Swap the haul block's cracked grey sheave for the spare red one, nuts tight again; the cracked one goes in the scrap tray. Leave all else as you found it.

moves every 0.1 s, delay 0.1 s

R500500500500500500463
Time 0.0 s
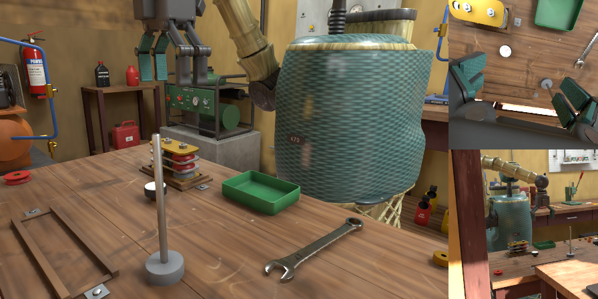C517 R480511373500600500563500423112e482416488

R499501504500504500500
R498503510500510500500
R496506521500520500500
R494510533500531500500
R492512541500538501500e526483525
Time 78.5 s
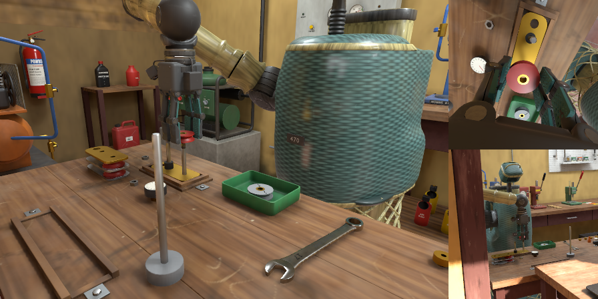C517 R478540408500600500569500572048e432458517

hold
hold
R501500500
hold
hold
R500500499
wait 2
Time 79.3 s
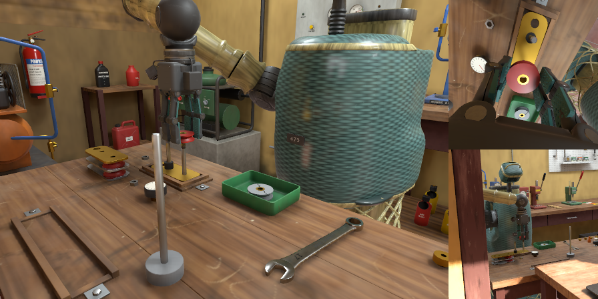C517 R478540408500600500569500572048e432458517

R501503500
R501505500
R501506500
R501504500
R500502499
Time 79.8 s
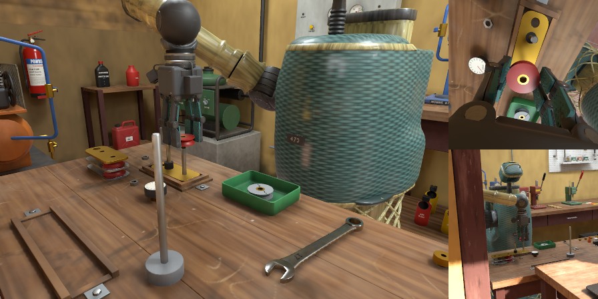C517 R479542408500600500569500572048e432459516

hold
R501500500
hold
hold
hold
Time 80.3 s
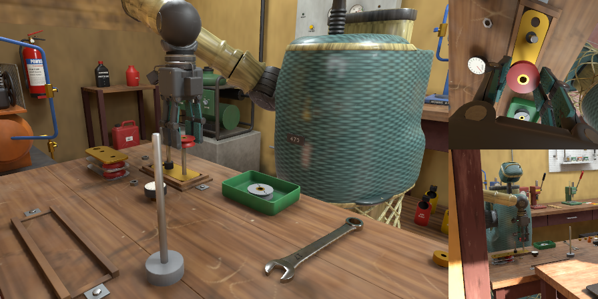C517 R479542408500600500569500572048e432459516

R500502500
R500505500
R500507500
R500506500e497505498
R500503500
hold
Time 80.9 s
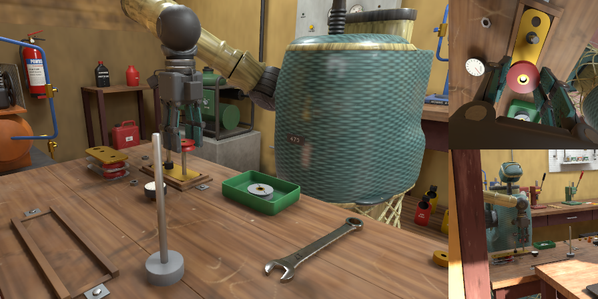C517 R479545408500600500569500572048e431460515

R500500500
hold
R500501500
R500506500
R501512500
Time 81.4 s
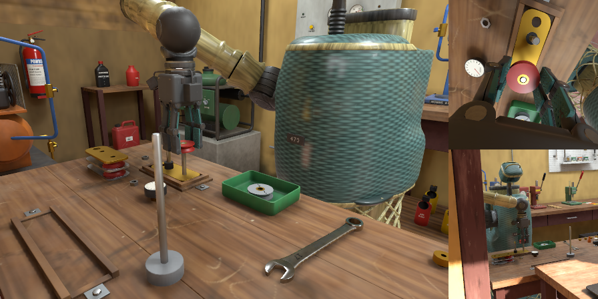C517 R478546408500600500569500572048e430461515

R501518500
R500522500
R500523500e495510493
R500521500e495511493
R500516500e496508495
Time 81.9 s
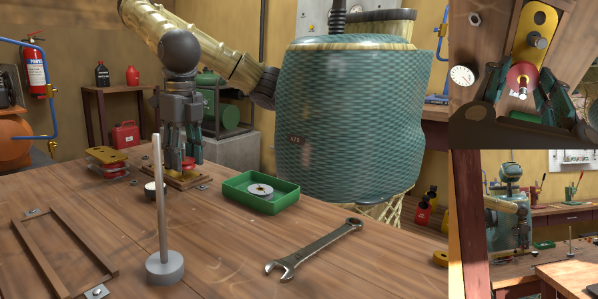C517 R479557408500600500569500572048e429464512

R500510500
hold
hold
R501501500500500500515
hold
